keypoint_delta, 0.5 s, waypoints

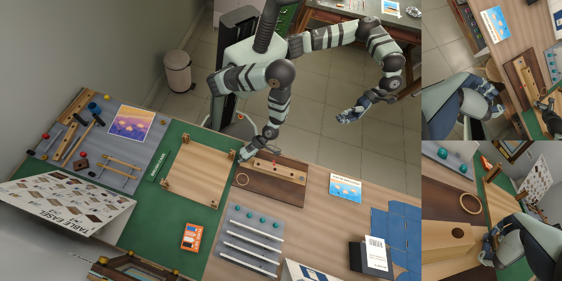R 197 921 323, 0 100 -5, -89 -3 -46, 10, tips 15 23 91, 15 54 92, 5 38 55, -8 35 49. L 581 718 447, -93 27 -24, -33 -91 25, 20, tips 12 -23 105, 18 -55 105, 3 -55 105, -10 -56 102. Base. Camera 962, 3 91 42, 100 -3 0

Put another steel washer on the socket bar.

R500512500491499495509500505t501504498i501494498m500500500r500500500 L500500500501504498498496501t500500500i500500500m500501500r500500500
